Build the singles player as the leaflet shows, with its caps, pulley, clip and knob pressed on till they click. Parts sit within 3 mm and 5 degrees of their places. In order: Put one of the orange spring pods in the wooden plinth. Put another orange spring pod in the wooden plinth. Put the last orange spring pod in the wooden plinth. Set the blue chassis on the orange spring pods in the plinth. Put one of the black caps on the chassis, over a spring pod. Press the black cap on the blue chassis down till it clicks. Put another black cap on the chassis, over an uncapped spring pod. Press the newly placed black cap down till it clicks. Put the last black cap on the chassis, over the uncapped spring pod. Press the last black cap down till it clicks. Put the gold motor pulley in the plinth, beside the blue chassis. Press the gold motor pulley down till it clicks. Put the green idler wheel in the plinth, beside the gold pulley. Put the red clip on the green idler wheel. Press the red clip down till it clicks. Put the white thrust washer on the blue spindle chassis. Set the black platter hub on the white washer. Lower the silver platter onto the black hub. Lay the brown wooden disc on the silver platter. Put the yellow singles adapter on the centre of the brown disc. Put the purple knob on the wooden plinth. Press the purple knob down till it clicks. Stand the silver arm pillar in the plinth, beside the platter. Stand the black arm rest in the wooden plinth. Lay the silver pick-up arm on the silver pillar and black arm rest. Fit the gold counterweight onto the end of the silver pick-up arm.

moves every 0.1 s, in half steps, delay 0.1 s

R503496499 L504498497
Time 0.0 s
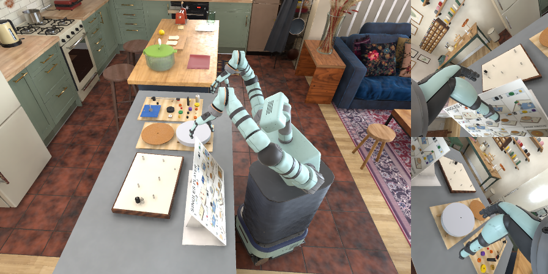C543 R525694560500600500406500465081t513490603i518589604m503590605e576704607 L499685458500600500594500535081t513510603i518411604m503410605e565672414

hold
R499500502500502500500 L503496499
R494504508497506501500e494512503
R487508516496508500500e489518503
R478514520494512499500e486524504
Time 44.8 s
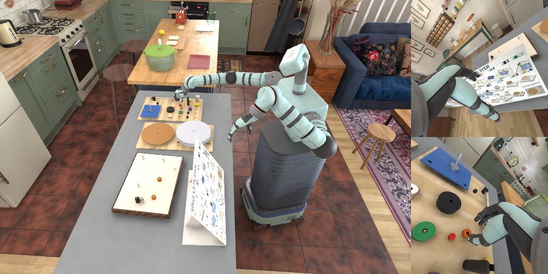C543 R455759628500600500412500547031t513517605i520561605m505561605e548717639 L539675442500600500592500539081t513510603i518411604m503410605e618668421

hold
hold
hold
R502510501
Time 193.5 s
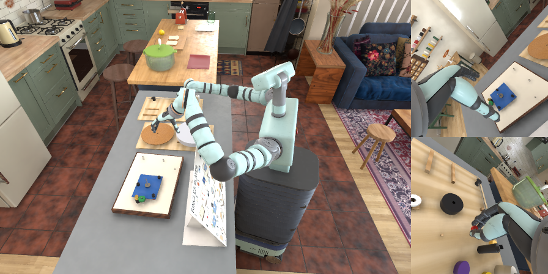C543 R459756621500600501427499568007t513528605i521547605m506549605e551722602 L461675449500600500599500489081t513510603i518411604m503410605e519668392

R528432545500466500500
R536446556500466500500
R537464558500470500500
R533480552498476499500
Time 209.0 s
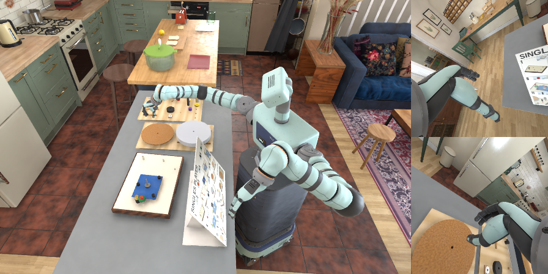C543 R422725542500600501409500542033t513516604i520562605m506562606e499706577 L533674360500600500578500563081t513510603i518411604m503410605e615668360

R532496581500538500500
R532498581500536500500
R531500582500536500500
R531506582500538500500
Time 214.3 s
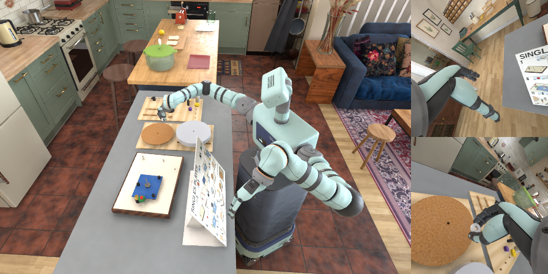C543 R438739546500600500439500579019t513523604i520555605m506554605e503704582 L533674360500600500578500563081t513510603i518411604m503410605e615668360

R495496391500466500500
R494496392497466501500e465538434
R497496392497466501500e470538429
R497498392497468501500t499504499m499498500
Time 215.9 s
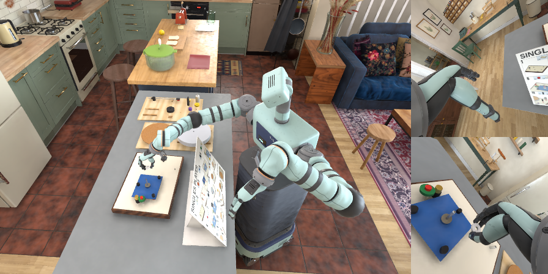C543 R432738450501600501401501489019t513523604i520555605m505555606e488714517 L533675359500600500578500563081t513510603i518411604m503410605e615668360

R499500452496484503500
R498506474496490503500
R498510492
R499508502
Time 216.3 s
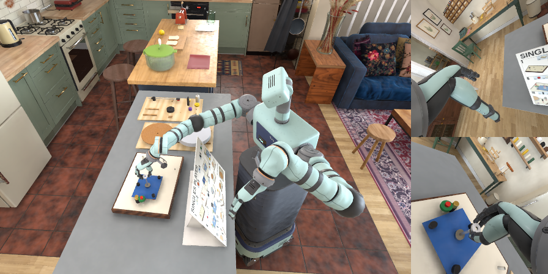C543 R431739438500600500403500476019t513523604i520555605m505555606e490711507 L533675359500600500578500563081t513510603i518411604m503410605e615668360

hold
hold
hold
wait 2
R501498507
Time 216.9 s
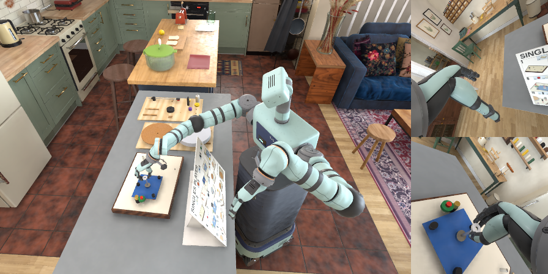C543 R431740438499600500403499476019t513523604i520555605m505555606e491712507 L533675359500600500578500563081t513510603i518411604m503410605e615668360

hold
hold
hold
R503496504
R507498504
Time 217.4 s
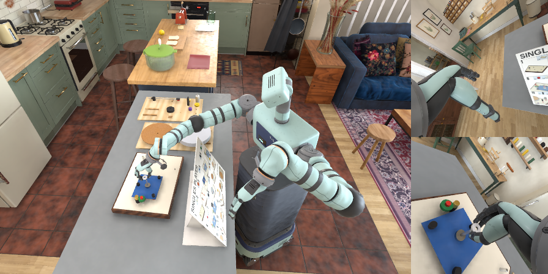C543 R430741438500600500403499477019t513523604i520555605m505555606e490712508 L533675359500600500578500563081t513510603i518411604m503410605e615668360

R510500503501500503500
R505504503
R503506504
R501506503
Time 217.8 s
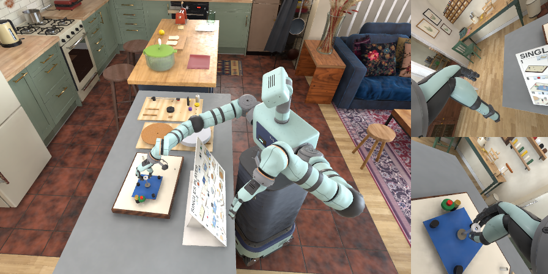C543 R431741438498600500403498477019t513523604i520555605m505555606e490713508 L533675359500600500578500563081t513510603i518411604m503410605e615668360

R501506503
R503506504
R503504504
R503502504
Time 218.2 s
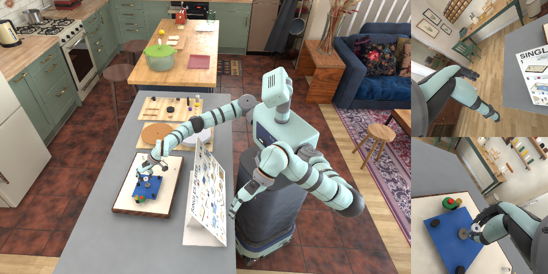C543 R431743438498600500403498477019t513523604i520555605m505555606e491714508 L533675359500600500578500563081t513510603i518411604m503410605e615668360

hold
hold
hold
R501506503
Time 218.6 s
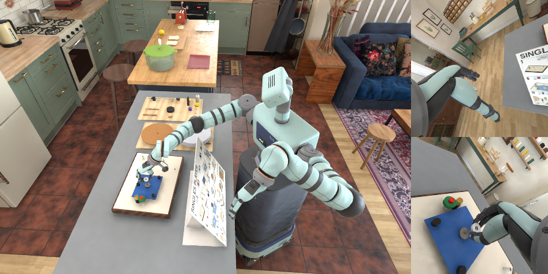C543 R431744438498600500403498477019t513523604i520555605m505555606e491714508 L533675359500600500578500563081t513510603i518411604m503410605e615668360

R501514503502500501500
R503522504
R503526504502500501500
R503526504t500502500m500497499
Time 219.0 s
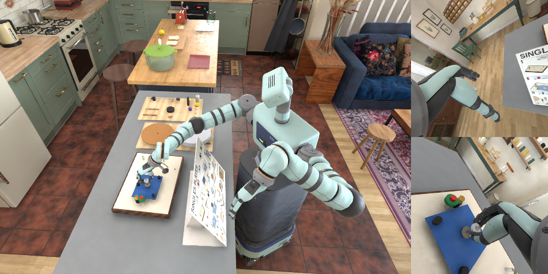C543 R431748438498600501403498476019t513523604i520555605m505555606e491716508 L533675359500600500578500563081t513510603i518411604m503410605e615668360

R501524503502500501500
R501518503t500501500m500499500
R503512504t500500499i500501500m500501500
Rt500499500i500502500m500502500
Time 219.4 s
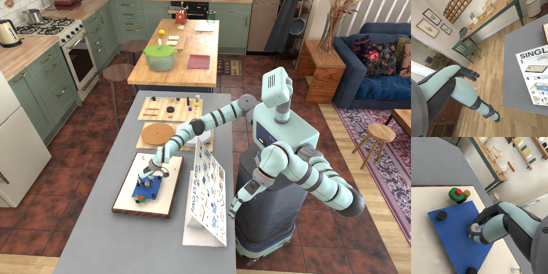C543 R431753438497600503403498476020t513522604i520554605m505555606e492718508 L533675359500600500578500563081t513510603i518411604m503410605e615668360

Rt500498500i500503500m500503500
Rt500497500i500503500m500503500
Rt500497500i500504500m500504500
Rt500497500i500502500
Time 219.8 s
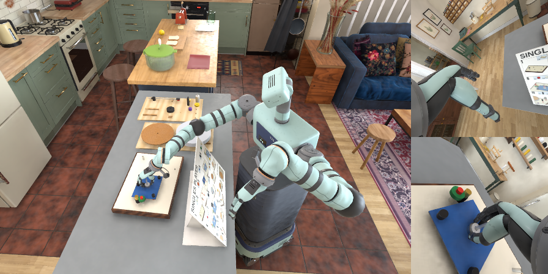C543 R431754438497600503403498476024t512520604i520557605m505558606e492719508 L533675359500600500578500563081t513510603i518411604m503410605e615668360

R504486502t500499500i500502500m500503500
R503472504m500501500
R503450504
R503432504
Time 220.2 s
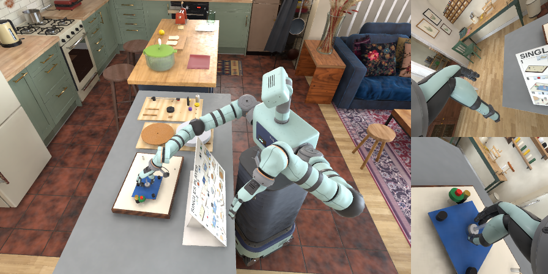C543 R431752438497600503403498476030t512518604i520560605m505561606e492718508 L533675359500600500578500563081t513510603i518411604m503410605e615668360

R503440529500508500500
R505464566500518500500t500499500i500501500m501501499e483498548
R504482593500526500500t500493500i500507500m501506499
R505494605500530500500t500488501i500512500m500512500
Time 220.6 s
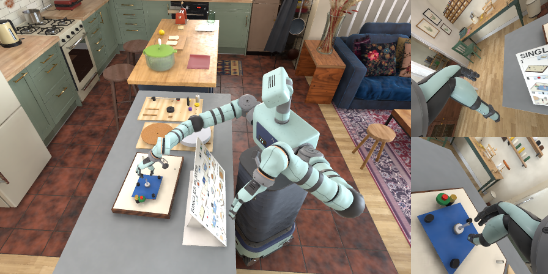C543 R432741445497600502402498483030t512518604i520561605m505561606e489715513 L534675359500600501578500563081t513510603i518411604m503410605e615668360

R506498608500532500500t500484500i500516500m500515500
R508498608501534498500i500511500m500511500
R508498608501532498500
R506498608501532498500
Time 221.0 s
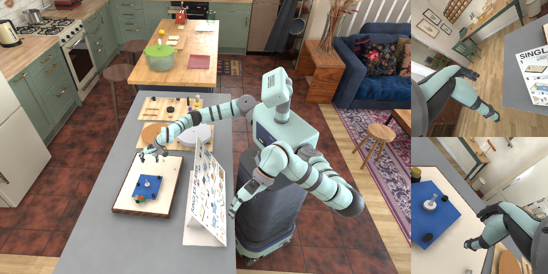C543 R433740468497600502400497507060t512503605i520576606m505576605e487719530 L533675359500600500578500563081t513510603i518411604m503410605e615668360

R506498608501532498500
R506500608500532500500e507494572
R506500608500534500500
R508498608501534498500
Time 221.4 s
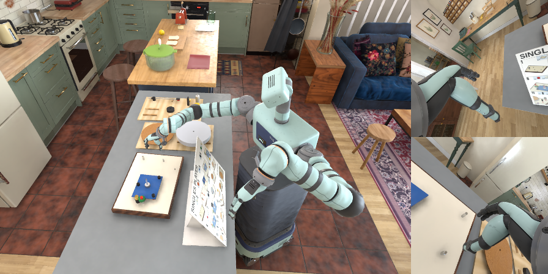C543 R434740491497600502405497530064t512501604i520578606m506578605e489720547 L533675359500600500578500563081t513510603i518411604m503410605e615668360

R508498608499532497500
R506498608499532497500
R506498608501532498500
R507498606500532500500
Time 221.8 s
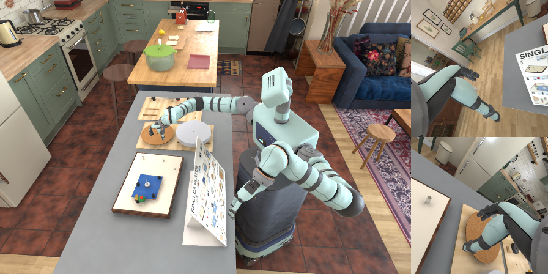C543 R435740514499600502415498552064t512501604i520578606m506578605e493716564 L533675359500600500578500563081t513510603i518411604m503410605e615668360

R507498606500532500500e529480556
R507496606500532500500e530482550
R507496606500532500500
R507498606501532498500
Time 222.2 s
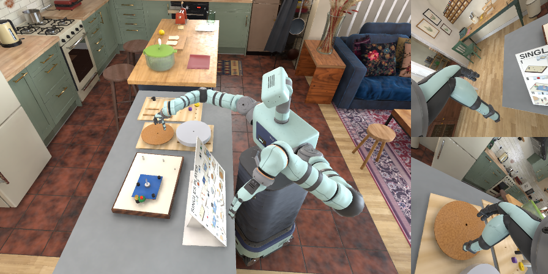C543 R436740538499600501430498571064t512501604i520578606m506578605e500711577 L533675359500600500578500563081t513510603i518411604m503410605e615668360

R507498606501532498500
R508496604500532500500
R508496604500532500500e530480532
R508496604500532500500
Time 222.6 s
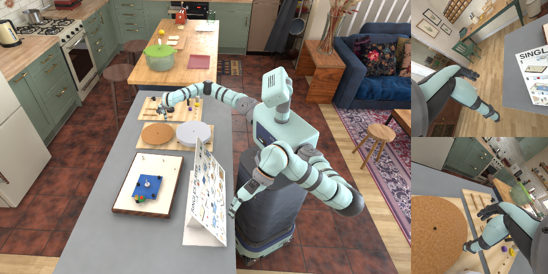C543 R437740561500600501450499586064t512501604i520578606m506578605e508704587 L533675360500600500578500563081t513510603i518411604m503410605e615668360

R508498604500532500500
R508496604502530501500
R508498604502530501500
R508500604500532500500
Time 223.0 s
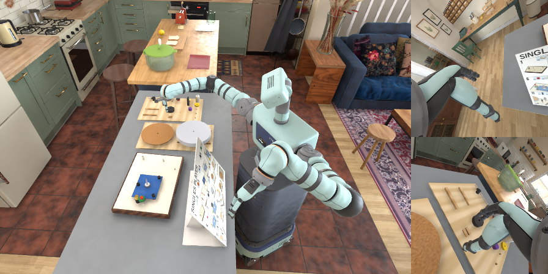C543 R438740584500600500472500596064t512501604i520578606m506578605e514698593 L533674360500600500578500563081t513510603i518411604m503410605e615668360

R508512600500532500500
R508530591500530500500
R506546569502526501500
R505558546503524499500
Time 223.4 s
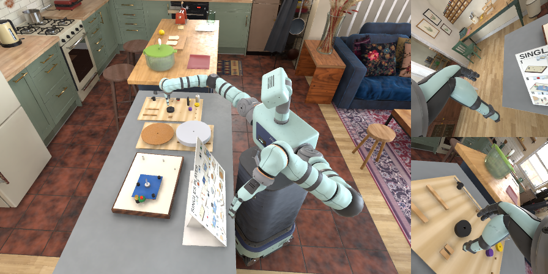C543 R439744606500600499496501600064t512501604i520578606m506578605e515699594 L533674360500600500578500563081t513510603i518411604m503410605e614668360

R505558525503520499500
R502550508502516501500
R502536501
R503524499500504500500
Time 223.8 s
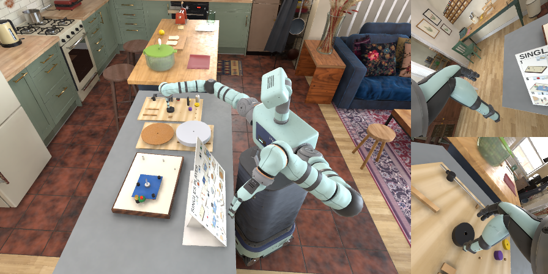C543 R439755614500600500510500599064t512501604i520578606m506578605e512707592 L533674360500600500578500563081t513510603i518411604m503410605e614668360

R504512497
R504504497
hold
hold
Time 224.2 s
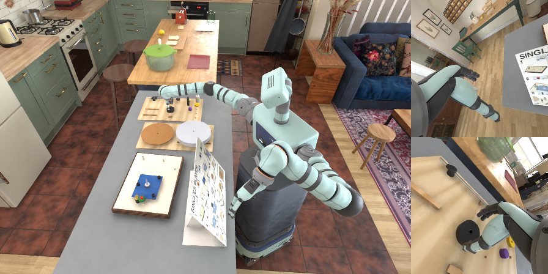C543 R439760614500600500514500599064t512501604i520578606m506578605e511709591 L533674360500600500578500563081t513510603i518411604m503410605e614668360

hold
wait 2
R505494496
hold
R504496497
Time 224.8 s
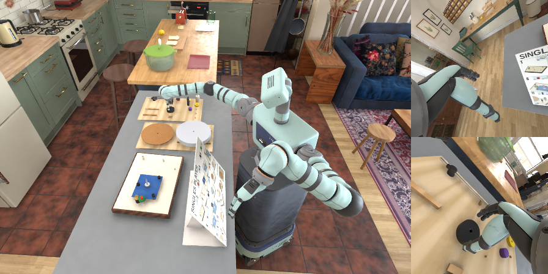C543 R440760613500600500513500599064t512501604i520578606m506578605e512709591 L533674360500600500578500563081t513510603i518411604m503410605e614668360

hold
hold
R503510499
R504522500
R504524500
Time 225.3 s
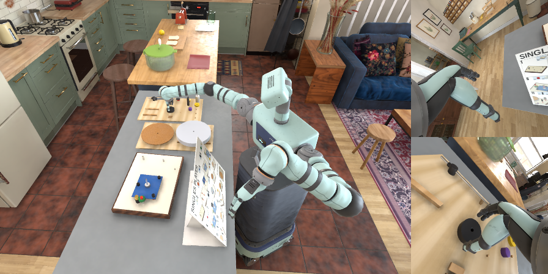C543 R440762613500600500513500599064t512501604i520578606m506578605e511710591 L533674360500600500578500563081t513510603i518411604m503410605e614668360

R503520499t500504500i500498500m500497500
R503510499t500506500i500496500m500495500
Rt500506500i500496500m500495500
R503496499t500506500i500496500m500495500
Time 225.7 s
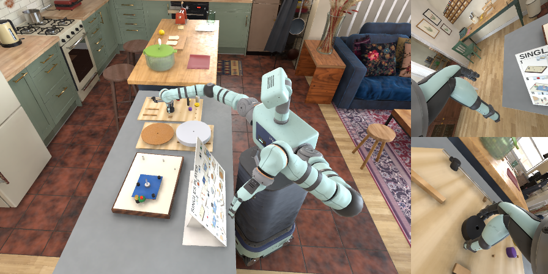C543 R440767613500600500513500599057t512505604i520575606m506574605e511712590 L533674360500600500578500563081t513510603i518411604m503410605e614668360

Rt500505500i500496500m500495500
Rt500501500i500496500m500495500
Ri500496500m500501500
Rt500503500i500500499m500499500
Rt501508500i500499500m500497499
Rt501511500i500498500m500495499
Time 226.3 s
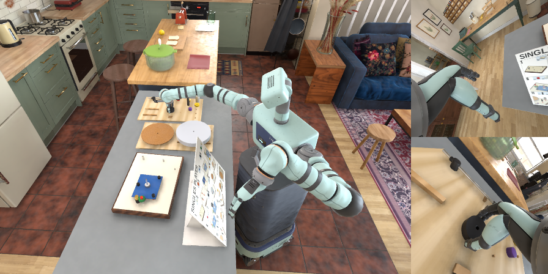C543 R440766613500600500513500599052t512507604i520571605m506571605e511712590 L533674360500600500578500563081t513510603i518411604m503410605e614668360

hold
Ri499496500
Rm500495499
hold
Rt500509499i500496500
hold
R503494499
R503488499
R503476499
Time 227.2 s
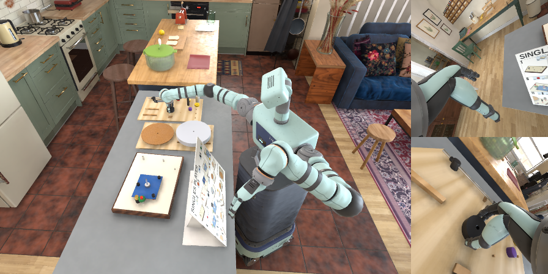C543 R440766613500600500513500599050t513509604i520571605m505571605e511712590 L533674360500600500578500563081t513510603i518411604m503410605e614668360

R503462499502498501500
R505442496502488501500
R504424488500480500500
R503410472500472500500e519452515
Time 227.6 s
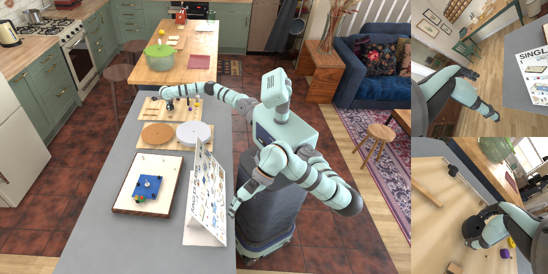C543 R440759613500600501509499600050t513509604i520571605m505571605e513707592 L533675360500600500578500563081t513510603i518411604m503410605e614668360

R500408453500468500500
R501424430498466499500
R498446410498466499500
R495464400500466500500
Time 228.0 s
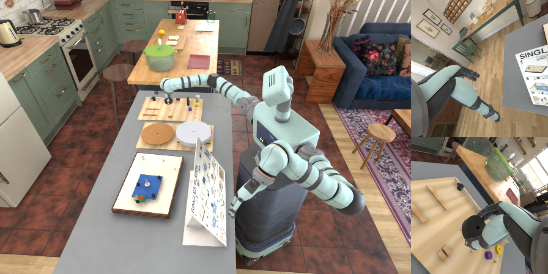C543 R439741603500600500486499599050t513509604i520571605m505571605e516697595 L534674360500600500578500563081t513510603i518411604m503410605e615667360

R496482393498466499500
R497492392498464499500
R499496393497464501500
R499496393497466501500e471538478
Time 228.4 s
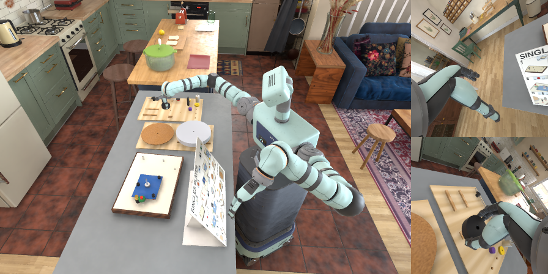C543 R438737580500600501460499592050t513509604i520571605m505571605e514697593 L533675359500600500578500563081t513510603i518411604m503410605e615667360

R497496392498466499500
R495498391500466500500
R495496391499466502500
R497496392498464499500
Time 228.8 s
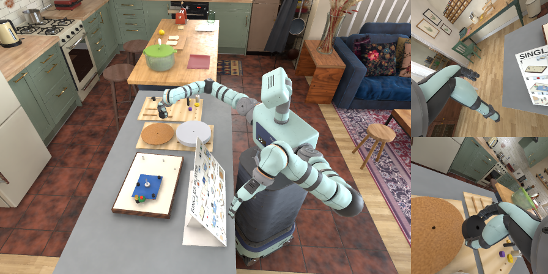C543 R437737556500600501438499578050t513509604i520571605m505571605e507704587 L533674360500600500578500563081t513510603i518411604m503410605e615668360

R499496393498464499500
R499496393499466502500e463538442
R499498393499466502500e464538435
R499498393498466499500e467532435
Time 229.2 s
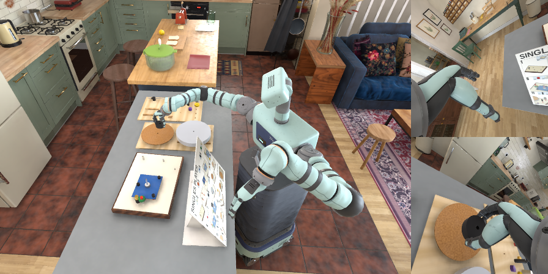C543 R436737532500600501419499559050t513509604i520571605m505571605e499711576 L533674360500600500578500563081t513510603i518411604m503410605e615668360

R496498393498466499500e469530431
R496496393499466502500
R498496394499464502500
R499496395497464501500
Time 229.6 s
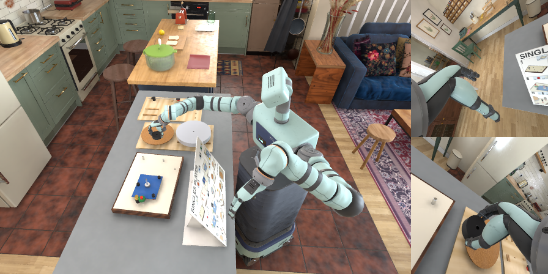C543 R434737508500600501407500536050t513509604i520571605m505571605e492717561 L533675359500600500578500563081t513510603i518411604m503410605e615668360

R498498394498466499500
R498498394500466500500
R498498394499466502500
R498498394499466502500
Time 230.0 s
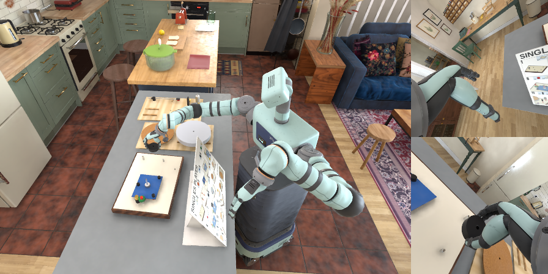C543 R433737484501600501400501510050t513509604i520571605m506571605e488719544 L533675359500600500578500563081t513510603i518411604m503410605e615668360

R497498396497466501500
R496498398497466501500
R497496401499466502500
R497496412499470502500
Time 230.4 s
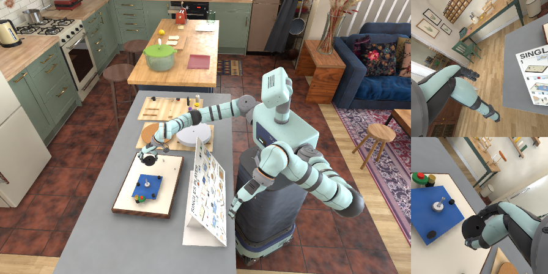C543 R432737460501600501401501484050t513509604i520571605m506571605e487717526 L533675359500600500578500563081t513510603i518411604m503410605e615668360

R498498424497474501500
R499498438496478503500t499509500m500495500
R498498453496484503500
R498506474497490501500
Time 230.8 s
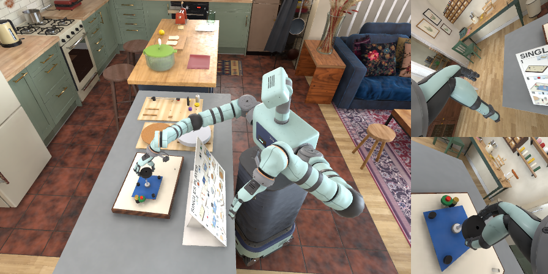C543 R432737442500600501407500464050t512509604i520571605m506571605e489713512 L533675359500600500578500563081t513510603i518411604m503410605e615668360

R499510493
R501508503
hold
hold
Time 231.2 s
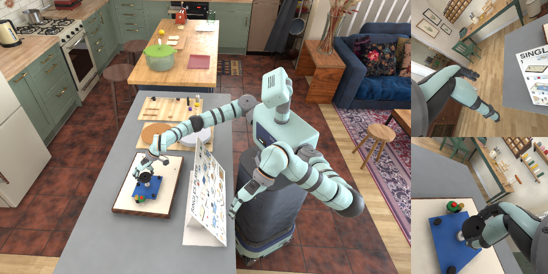C543 R431738437500600500409500459050t512509605i520571605m506571606e490713509 L533675359500600500578500563081t513510603i518411604m503410605e615668360

hold
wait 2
R501498507t501509499i499496500
hold
hold
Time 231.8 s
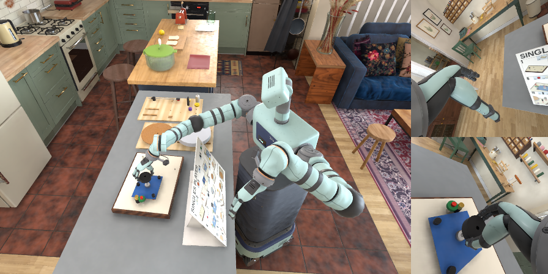C543 R431739438500600500409500460050t512509605i520571605m506571606e490714510 L533675359500600500578500563081t513510603i518411604m503410605e615668360

hold
hold
R503500504503500499500
R505504503
R505504503
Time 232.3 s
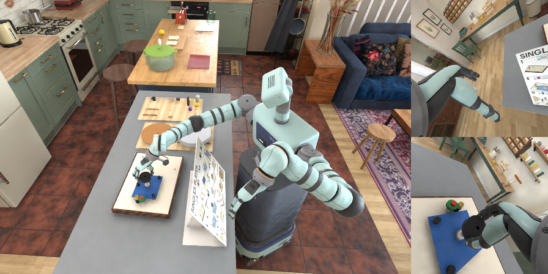C543 R431739438500600501409500460050t512509604i520571605m506571606e490714510 L533675359500600500578500563081t513510603i518411604m503410605e615668360

R503504504
R503504504
R503506504
R501504503
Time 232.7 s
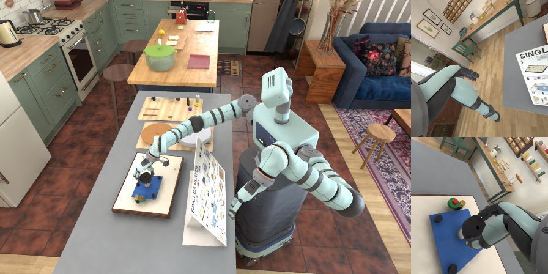C543 R432741438500600501409501460050t512509604i520571605m506571606e490715510 L533675359500600500578500563081t513510603i518411604m503410605e615668360

hold
R504498502
hold
hold
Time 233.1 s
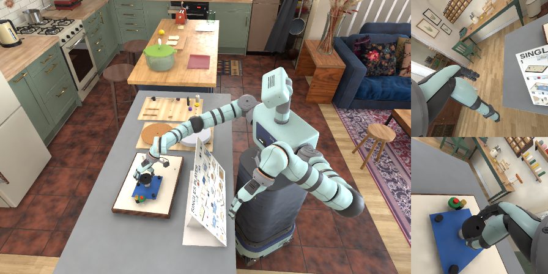C543 R431742438500600501409501460050t512509604i520571605m506571606e490715510 L533675359500600500578500563081t513510603i518411604m503410605e615668360

hold
hold
Li501500500
Rt502508499 Li502500500m501500500
Lm502500500
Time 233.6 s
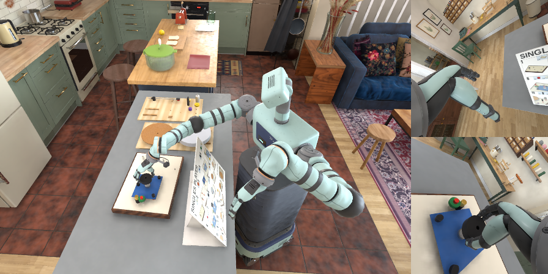C543 R432742438500600501409501460050t512509604i520571605m505571606e490715510 L533675359500600500578500563081t513510603i518411604m503410605e615668360

hold
hold
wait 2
R503504504
R503512504
